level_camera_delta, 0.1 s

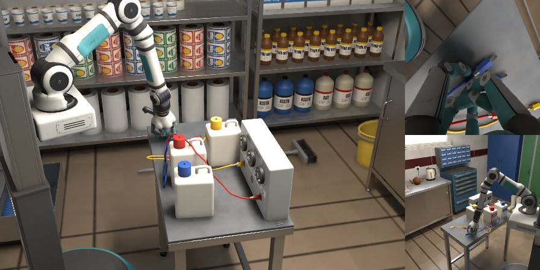R -174 1054 1852, 2 95 31, 100 -5 7, 21, tips 0 -18 145, -15 3 116, 14 19 146, -9 11 147, 21 8 90. Base. Camera 1071, 0 49 87, 100 1 0

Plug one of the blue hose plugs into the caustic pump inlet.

R500500500500500500501t500498502i498503496m501501500r500500500l499499503 B500500500
